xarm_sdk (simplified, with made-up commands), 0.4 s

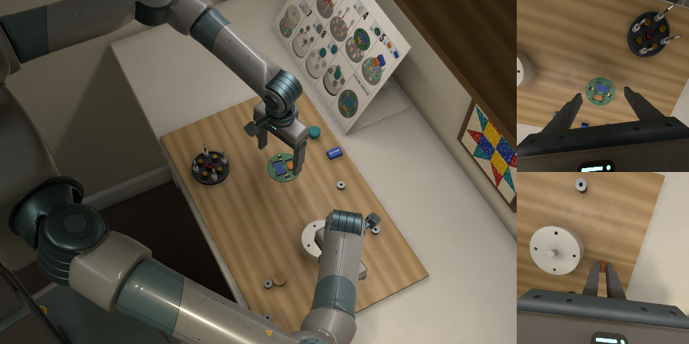R 516 -438 28, -1 0 -100, -12 -99 0, 15. L 610 -116 62, -1 1 -100, -18 98 1, 101. Base. Camera 34 -846 1534, 30 42 -86, 79 -61 -2
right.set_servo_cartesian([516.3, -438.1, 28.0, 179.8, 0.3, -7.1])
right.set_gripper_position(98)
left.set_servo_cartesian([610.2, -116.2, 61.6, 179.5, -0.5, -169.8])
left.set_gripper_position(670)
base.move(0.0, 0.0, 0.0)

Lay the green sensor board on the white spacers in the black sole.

right.set_servo_cartesian([516.2, -437.9, 27.8, 179.8, 0.4, -7.1])
right.set_gripper_position(54)
left.set_servo_cartesian([616.9, -121.4, 48.3, 179.9, 0.3, -168.1])
